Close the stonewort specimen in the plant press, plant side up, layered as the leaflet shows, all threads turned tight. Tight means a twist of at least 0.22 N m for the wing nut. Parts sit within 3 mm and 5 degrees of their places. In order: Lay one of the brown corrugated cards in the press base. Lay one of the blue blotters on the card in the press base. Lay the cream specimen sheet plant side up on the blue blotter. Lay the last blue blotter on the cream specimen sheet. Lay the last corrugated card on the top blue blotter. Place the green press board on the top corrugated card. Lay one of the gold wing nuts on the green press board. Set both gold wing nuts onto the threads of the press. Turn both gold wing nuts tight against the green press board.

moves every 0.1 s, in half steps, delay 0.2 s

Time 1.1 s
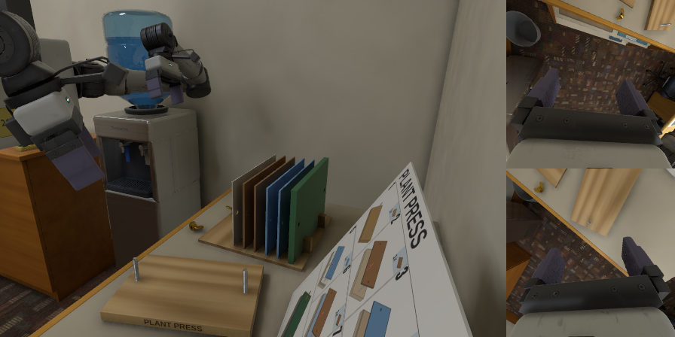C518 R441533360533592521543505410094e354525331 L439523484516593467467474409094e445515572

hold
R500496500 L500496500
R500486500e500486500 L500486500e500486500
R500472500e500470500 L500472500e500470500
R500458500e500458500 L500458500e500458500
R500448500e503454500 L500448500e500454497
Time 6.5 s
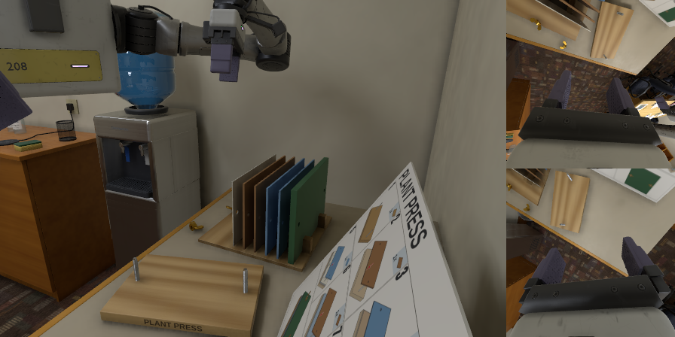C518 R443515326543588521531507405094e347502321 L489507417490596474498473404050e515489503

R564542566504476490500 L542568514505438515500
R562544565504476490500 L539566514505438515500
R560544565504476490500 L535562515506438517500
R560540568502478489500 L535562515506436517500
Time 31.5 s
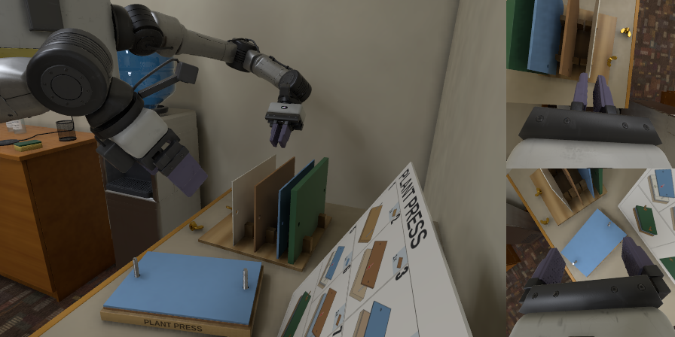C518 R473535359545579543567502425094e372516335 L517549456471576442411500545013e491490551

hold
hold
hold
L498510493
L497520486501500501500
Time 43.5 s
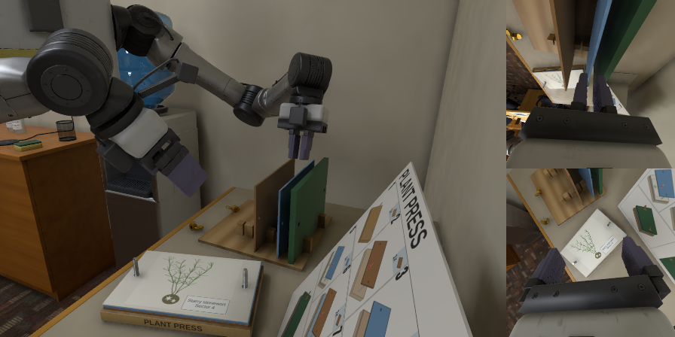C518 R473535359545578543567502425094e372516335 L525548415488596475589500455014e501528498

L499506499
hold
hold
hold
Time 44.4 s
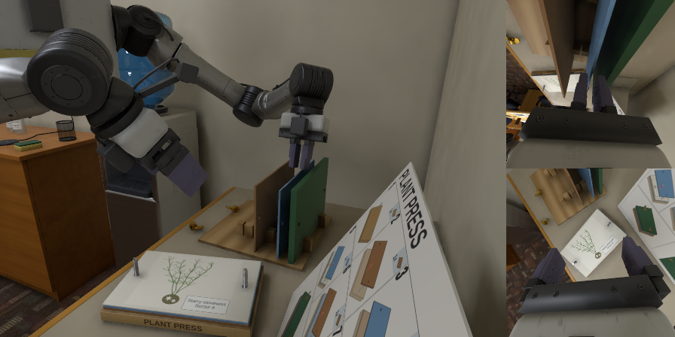C518 R473535359545579543567502426094e373516335 L525553416488596475589499455014e499530499

L500532500500500500486
L500518500
hold
hold
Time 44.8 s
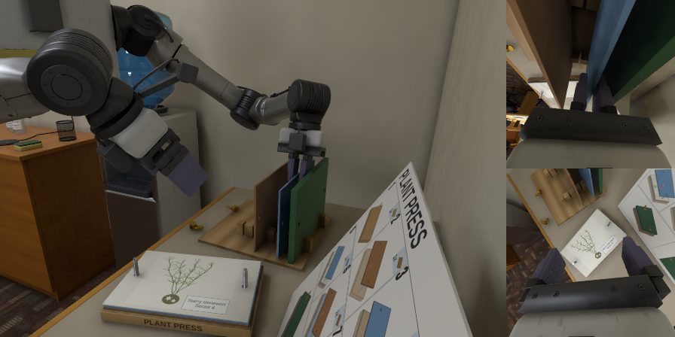C518 R473535359545579543567502426094e373516335 L525560416488596475589499455014e498532500

hold
hold
L501496501
L501480501
L501456499
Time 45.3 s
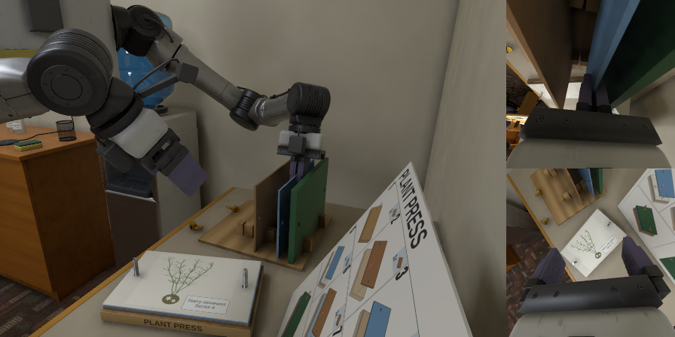C518 R473535359545579543567502425094e373516335 L525561416489596475589499455003e498532500

L501432496499500501500
L498414493496502504500
L492400485489508512500e525464485
L486394474483512522500e527458479
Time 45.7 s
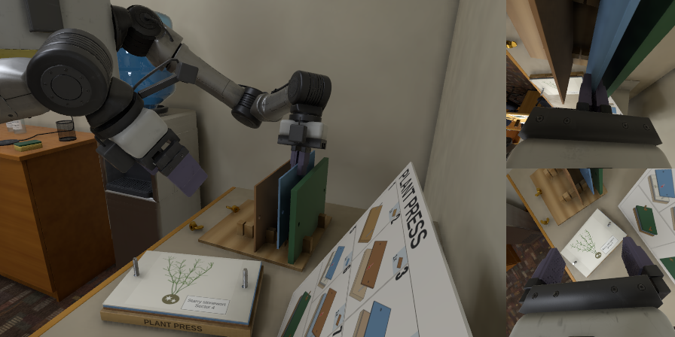C518 R473535359545579543567502425094e373516335 L525551415488596475589500455003e501528499

L483394460473514532500e521468468
L478398447465516538500e520472464
L473406438458512543500e509488457
L473416432457504544500
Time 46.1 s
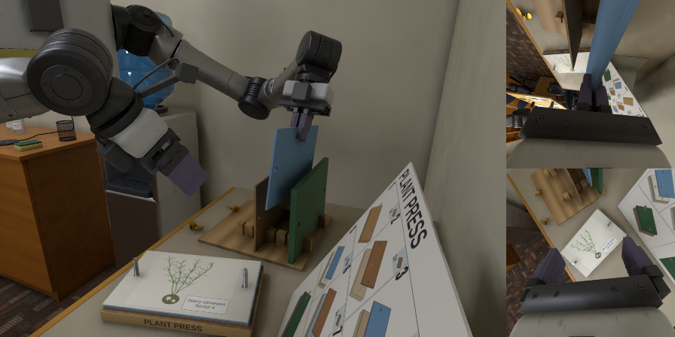C518 R473535359545578543567502425094e373516335 L522529409469587463585507447003e505520493

L475432426458494549500
L478452420464484548500
L476482419472472548500
L474510419482462546500
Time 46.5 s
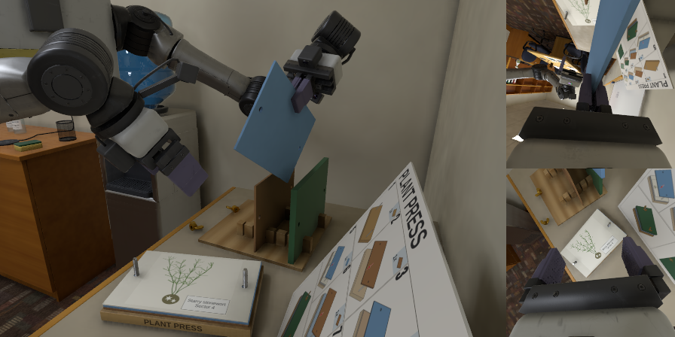C518 R473535359545579543567502425094e373516335 L517512394444558440580518443003e503524481

L465544425492456544500
L457568434498452544500
L444586446502454542500
L432592459503456544500
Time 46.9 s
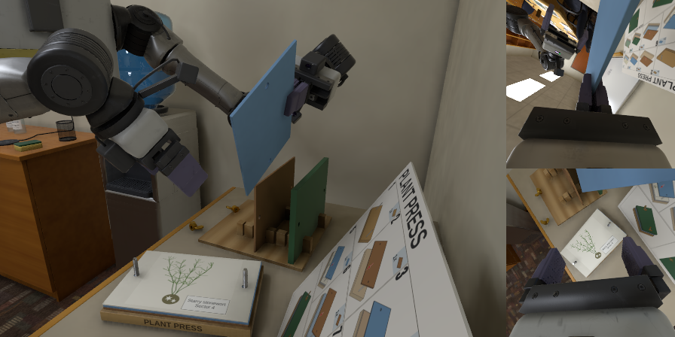C518 R473535359545579543567502426094e373516335 L511516378449533420584540463003e493538477

L418592474499462545500
L407584489495466547500
L404574502492470550500
L406566511492470553500
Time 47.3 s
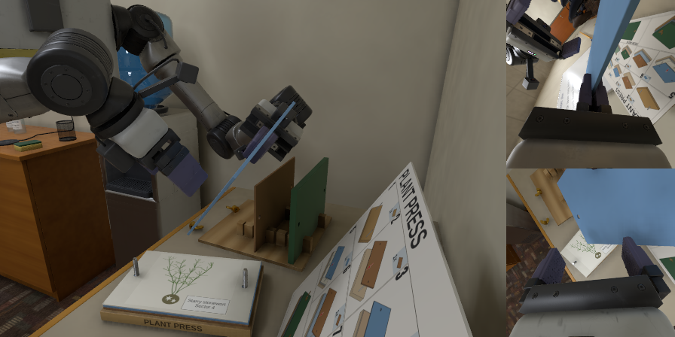C518 R473535359545579543567502426094e373516335 L496535370466519408574566487003e474555482

L419560518493470556500
L433556523494470557500
L459560522498468555500
L481568521505466551500
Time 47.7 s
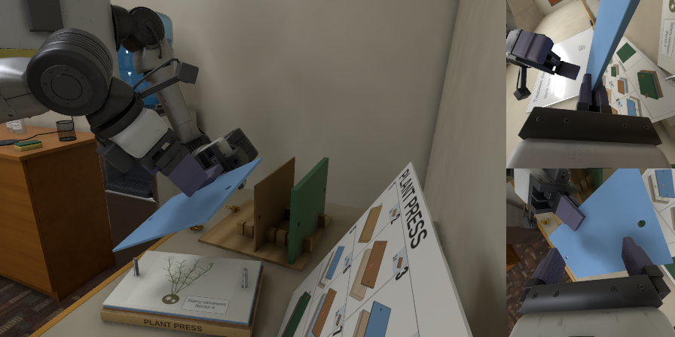C518 R473535359545579543567503426094e373516335 L478548373483505402545589497003e447567490

L499576516512468543500
L510580512514472535500e420508489
L513570506512480522500
L510554504508488512500
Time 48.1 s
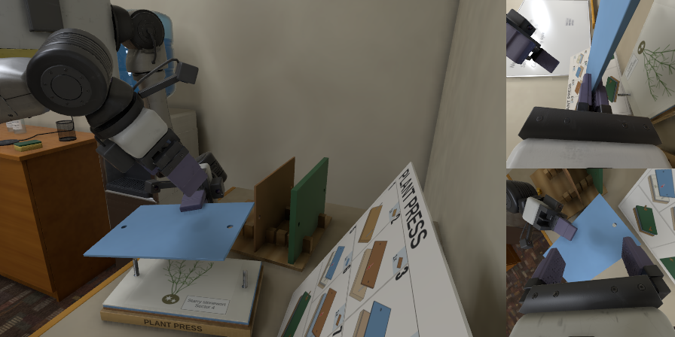C518 R473535359545579543567502426094e373516335 L474563377505508400511599508003e428570491

L507534501504494504500
L504518501501498501500
L500506500
hold
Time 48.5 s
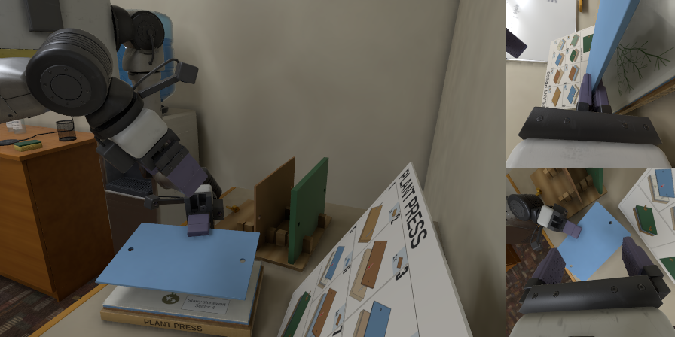C518 R473535359545578543567502426094e373516335 L476573378512513402503599514003e424570490

L500500500
hold
hold
L501500501501498499500
L504502504
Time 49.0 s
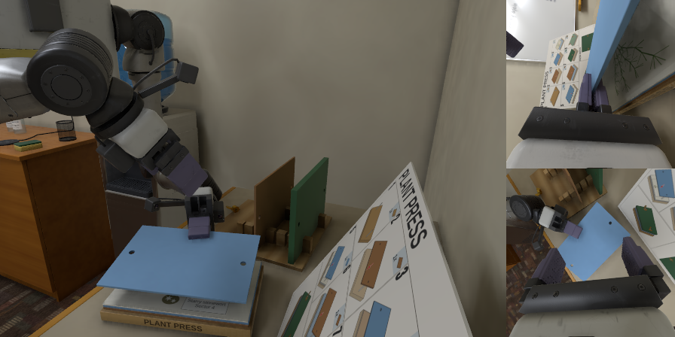C518 R473535359545579543567502425094e373516335 L476574378512513402502599514003e424570491

L503504503
L503508500
L501512499
L500518500
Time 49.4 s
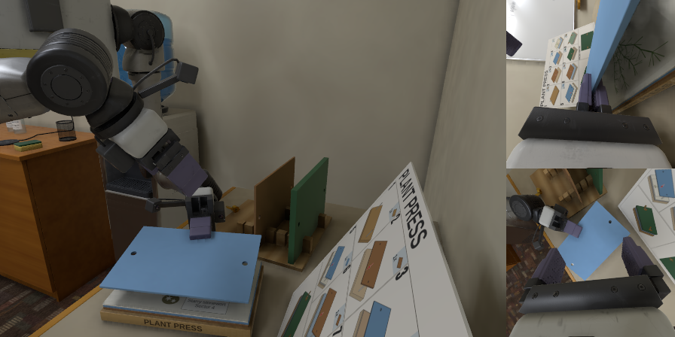C518 R473535359545578543567502426094e373516335 L477575379513514402503599514003e424570491

L500520500
L500522500
L500520500
L500520500
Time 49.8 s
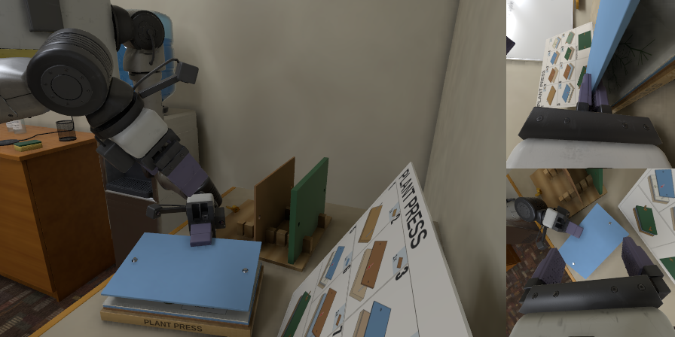C518 R473535359545579543567502425094e373516335 L477579379513514402503599514003e426570492

L500514500
hold
L500500500
hold
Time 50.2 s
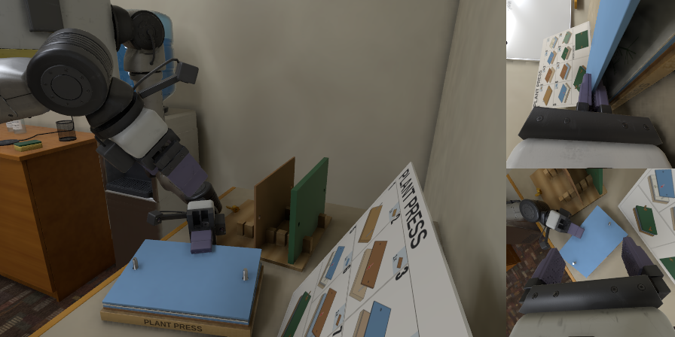C518 R473535359545579543567502425094e373516335 L477582379513514402503599514003e427570492

hold
hold
L500500500500500500512
hold
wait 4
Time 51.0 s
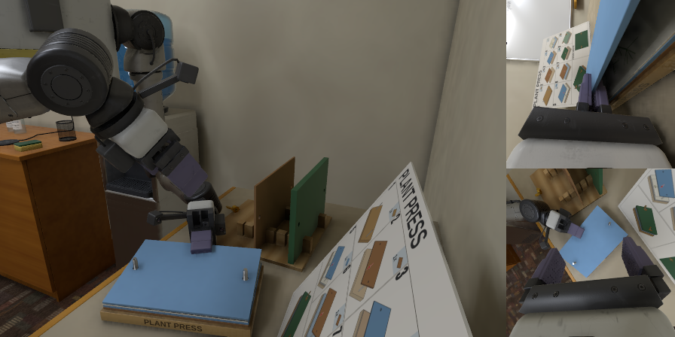C518 R473535359545579543567502425094e373516335 L477582379513514402503599515010e427570492

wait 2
L500498508
L504498522
L506494538501502499500
L509486552501504496500
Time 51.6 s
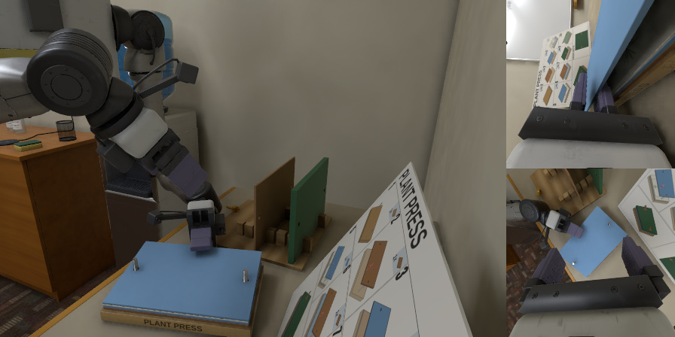C518 R473535359545579543567502425094e373516335 L477581380513514402503599514015e426570494

L508472556504510490500
L507458555508518480500
L508450548513526468500
L507444539515534460500
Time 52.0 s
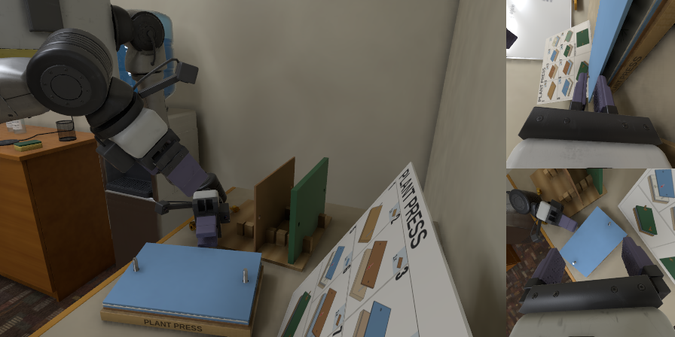C518 R473535359545578543567502426094e373516335 L478577390509516402509598516015e431568505

L509444535519540455500
L510446534521542454500
L513450533522542455500e602456531
L516452533522542458500
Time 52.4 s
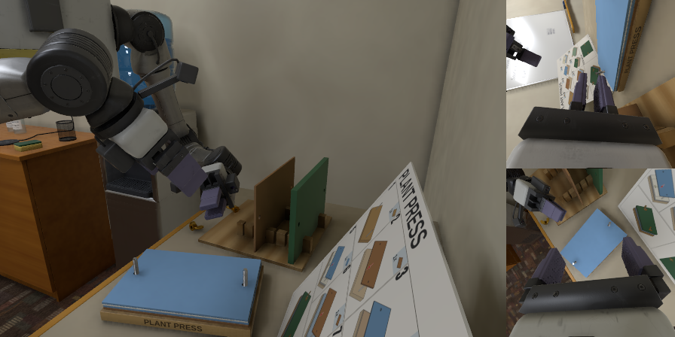C518 R473535359545578543567502425094e372516335 L480566398491527404541589521015e450562515

L523452534522542458500
L531452534523542456500
L537452534526542456500
L542454531525542458500
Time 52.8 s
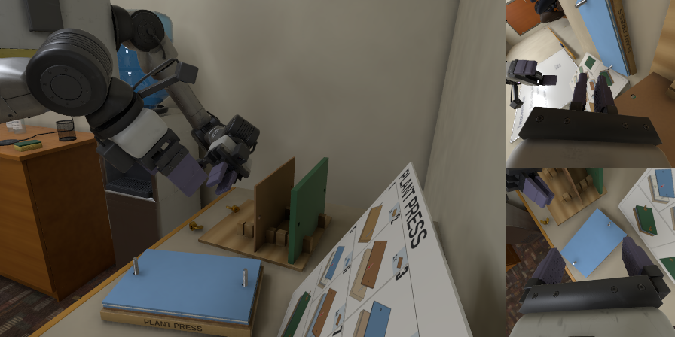C518 R473535359545578543567502425094e372516335 L484555405475548416572567516015e472550519

L548458528525542458500
L554462527525542458500
L556468524525544458500
L559474524525544458500
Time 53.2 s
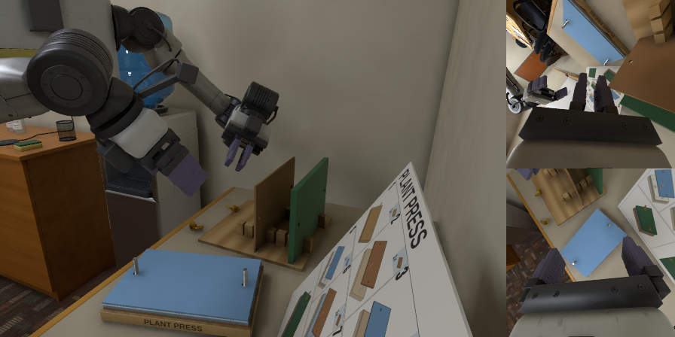C518 R473535359545578543567502425094e372516335 L493546412470570435592540501015e490535517

L556484524526542459500
L556494527527542462500
L551506525525538466500
L542518522521532471500
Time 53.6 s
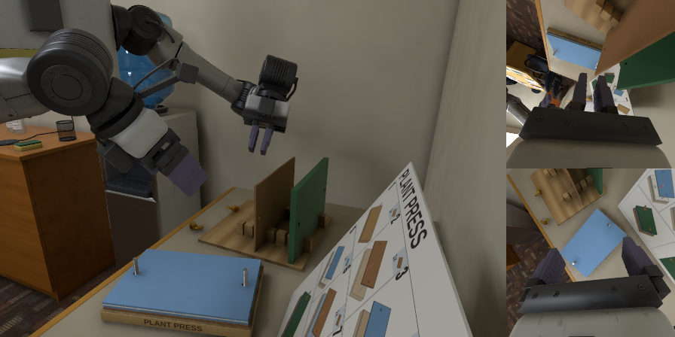C518 R473535359545579543567502425094e372516335 L505542417477588458596513476015e500523512

L529530516516524479500
L516534509509514490500
L507530504504506496500
L501520501
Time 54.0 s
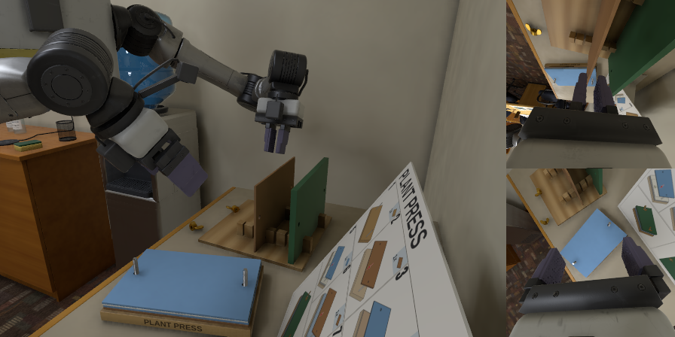C518 R473535359545579543567502425094e373516335 L513546421487596475590501456015e502521510

L500510500
L500504500
hold
hold
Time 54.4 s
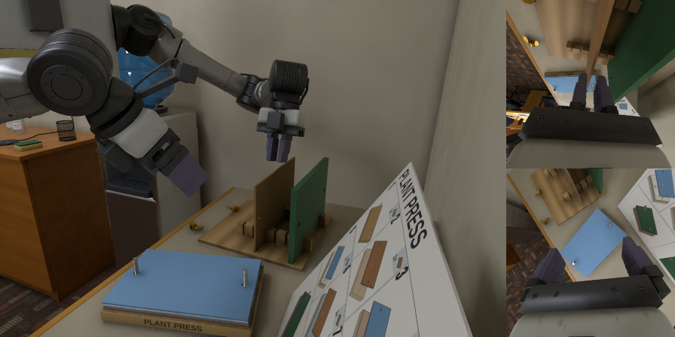C518 R473535359545579543567502426094e373516335 L514549421488596476589500455015e502521510

hold
L500512500
L500524500
L499538499
L499542499
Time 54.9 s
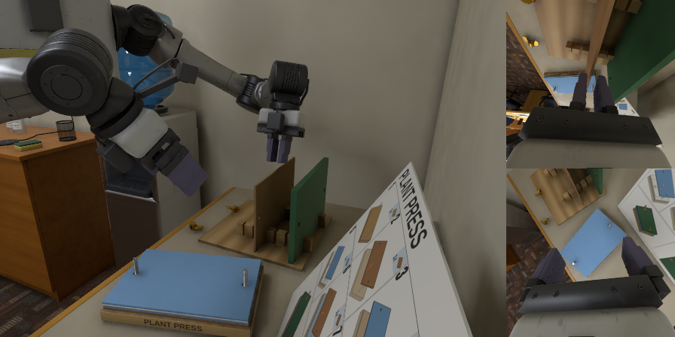C518 R473535359545578543567502425094e373516335 L514551421488596476589500455015e501522511

L500540500
L500532500500498500485
L500518500
hold
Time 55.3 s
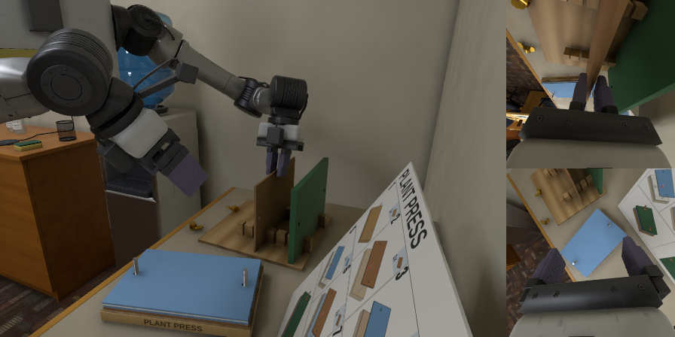C518 R473535359545579543567502425094e372516335 L514559421488596476590500455015e500525511

L500500500
hold
hold
L500496500
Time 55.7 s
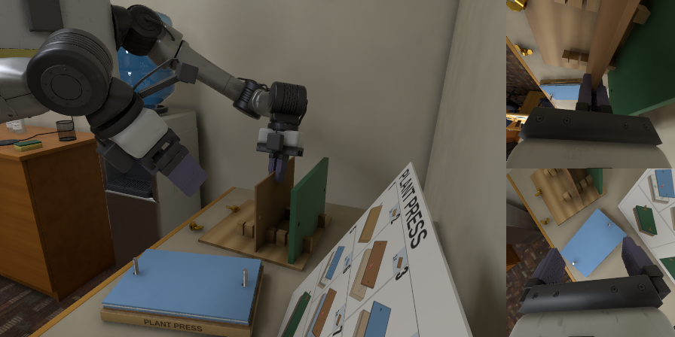C518 R473535359545579543567502425094e373516335 L514561421488596476590500456004e499525511

L500480500
L500458500e506494497
L500436497499500501500
L498426493496496504500
L491428483492486512500
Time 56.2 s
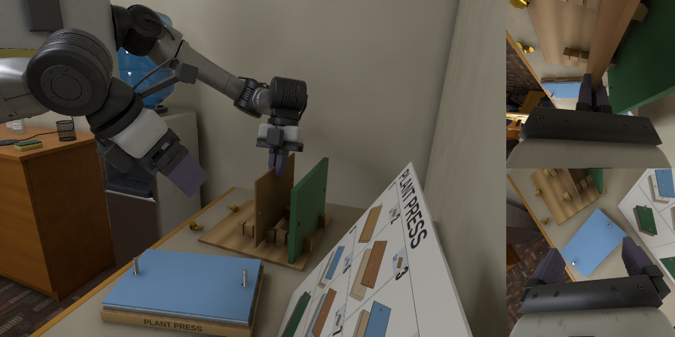C518 R473535359545578543567502425094e373516335 L514555421488596475590500456004e501524510

L483440474488476519500
L474460460483468528500
L468476452479460535500
L464492451478456539500
